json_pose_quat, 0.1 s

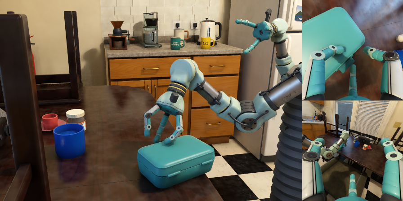R 418 -95 360, 28 96 -7, 90 -29 -34, 142, tips 0 -82 147, 71 41 147, -71 41 147. L 491 538 86, 3 62 -79, 49 67 55, 58, tips 0 39 145, 32 -14 144, -32 -17 145. Camera 55 1215 464, 54 -79 -30, -83 -56 0
{"right": {"position": [0.418, -0.095, 0.360], "rotation": [0.497, -0.652, -0.332, -0.467], "gripper": 0.142, "thumb": [0.000, -0.082, 0.147], "index": [0.071, 0.041, 0.147], "middle": [-0.071, 0.041, 0.147]}, "left": {"position": [0.491, 0.538, 0.086], "rotation": [0.067, -0.247, -0.912, -0.319], "gripper": 0.058, "thumb": [0.000, 0.039, 0.145], "index": [0.032, -0.014, 0.144], "middle": [-0.032, -0.017, 0.145]}}

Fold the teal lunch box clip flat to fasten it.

{"right": {"position": [0.417, -0.095, 0.360]}, "left": {"position": [0.490, 0.539, 0.084], "gripper": 0.085, "thumb": [0.000, 0.048, 0.147], "index": [0.045, -0.027, 0.147], "middle": [-0.045, -0.026, 0.147]}}
